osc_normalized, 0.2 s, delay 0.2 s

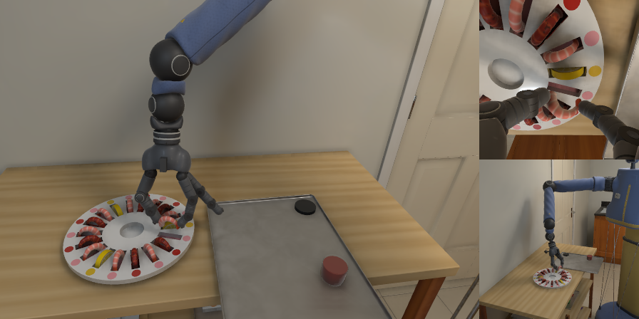R 755 -87 64, -11 26 -96, -88 -47 -3, 82, tips 0 -23 176, 15 124 157, -15 38 179. Base. Camera 343 381 567, 37 -79 -49, -89 -45 3

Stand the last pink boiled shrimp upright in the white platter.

[-0.009, 0.004, -0.025, -0.001, 0.001, 0.018, 0.12, 0.000, 0.000, 0.000, 0.000, 0.000, 0.000, 0.000, 0.000, 0.000, 0.000, 0.000, 0.000]
